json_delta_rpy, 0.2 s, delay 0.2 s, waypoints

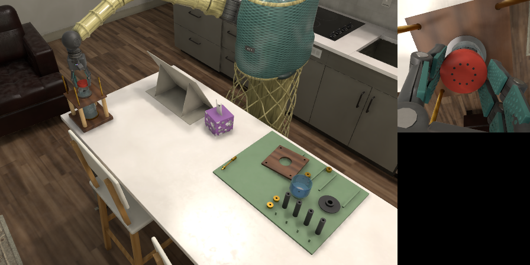R 914 -556 245, 0 0 -100, 76 -65 0, 55. Base. Camera 1720 818 1250, -59 -45 -67, -61 79 1

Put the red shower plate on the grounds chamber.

{"arm": {"position": {"x": 2.3, "y": -2.5, "z": -16.2}, "rotation": {"roll": -0.2, "pitch": -0.3, "yaw": 0.1}, "grip": 0.40}}
